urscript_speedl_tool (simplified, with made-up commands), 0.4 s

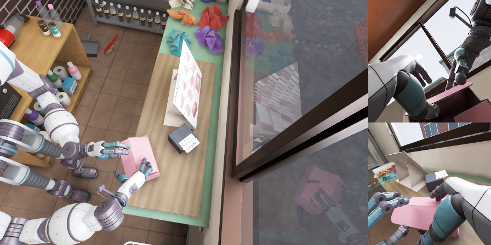R -144 992 237, -28 67 68, 92 0 38, 119, tips 21 -13 152, 30 129 154, 7 131 154. L -181 979 299, 96 28 0, -28 96 -1, 59, tips 21 -18 153, 30 -97 154, 6 -98 154. Base. Camera 1949, 10 90 43, 99 -11 0

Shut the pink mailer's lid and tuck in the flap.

right: speedl(in_tool([-0.005, -0.005, 0.005, 0.00, 0.00, 0.00]), a=5)
right: rq_move(0)
right: set_thumb([0.000, 0.000, 0.000])
right: set_index([0.000, 0.000, 0.000])
right: set_middle([-0.001, -0.004, 0.002])
left: speedl(in_tool([0.004, -0.036, -0.018, 0.00, 0.00, 0.00]), a=5)
left: rq_move(130)
left: set_thumb([0.002, -0.001, 0.003])
left: set_index([0.000, 0.000, 0.000])
left: set_middle([0.000, 0.000, 0.000])
set_base([0.000, 0.000, 0.000])
